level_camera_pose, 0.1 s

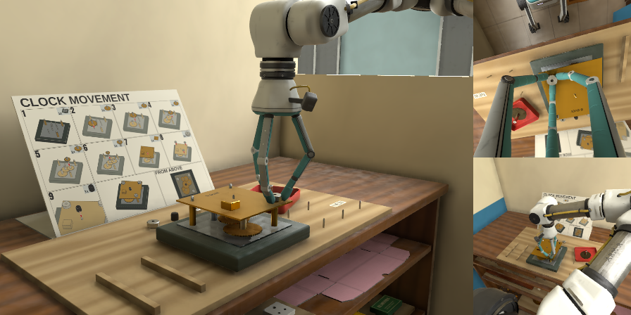R 68 220 766, 0 100 0, -100 0 -6, 17, tips 0 -15 198, 13 8 199, -12 8 199. Base. Camera 320, 0 20 98, 100 0 0
R517555441500600500400500494017t500500500i500500500m500500500 B500500500

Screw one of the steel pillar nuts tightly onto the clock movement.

R517555441500600500403500525019t500523491i470482485m528480485
